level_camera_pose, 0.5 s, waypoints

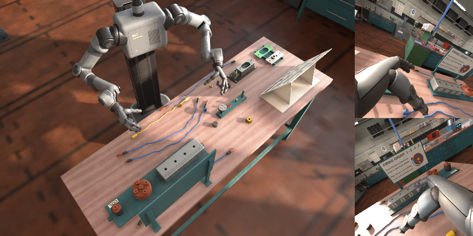R -248 1221 799, 89 45 3, 3 1 -100, 96, tips 17 -13 122, 29 106 123, 6 107 125, -13 40 67. L 185 1224 1022, -55 46 -70, -79 -1 61, 96, tips 17 13 122, 29 -106 123, 6 -107 125, -13 -40 67. Base. Camera 2282, -2 83 55, 100 3 0
R438805450589545503503501400096t500500500i500500500m500500500r500500500 L546806505445546430421499561096t500500500i500500500m500500500r500500500 B500500500

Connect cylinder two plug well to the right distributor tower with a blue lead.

R439805450589546503503500400096 L547806506445546430421499561096 B558500501
